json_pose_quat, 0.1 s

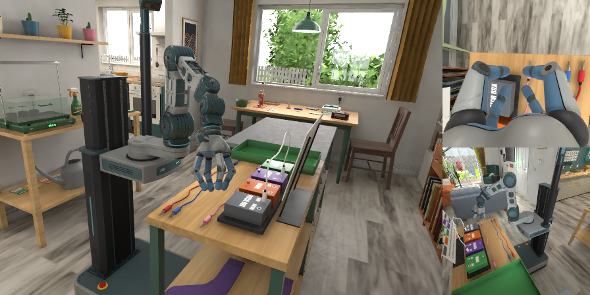R 531 -212 127, 30 -40 -87, -67 56 -49, 42, tips 0 -31 157, 31 0 158, 0 31 157, -30 0 157. Base. Camera 899 -949 517, -41 86 -31, 89 45 6
{"arm": {"position": [0.531, -0.212, 0.127], "rotation": [0.057, -0.394, 0.882, -0.253], "gripper": 0.042, "thumb": [0.000, -0.031, 0.157], "index": [0.031, 0.000, 0.158], "middle": [0.000, 0.031, 0.157], "ring": [-0.030, 0.000, 0.157]}, "base": [0.000, 0.000, 0.000]}

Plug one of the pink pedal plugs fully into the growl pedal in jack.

{"arm": {"position": [0.529, -0.219, 0.116], "rotation": [0.035, -0.447, 0.849, -0.280], "middle": [0.000, 0.031, 0.158], "ring": [-0.031, 0.000, 0.157]}}
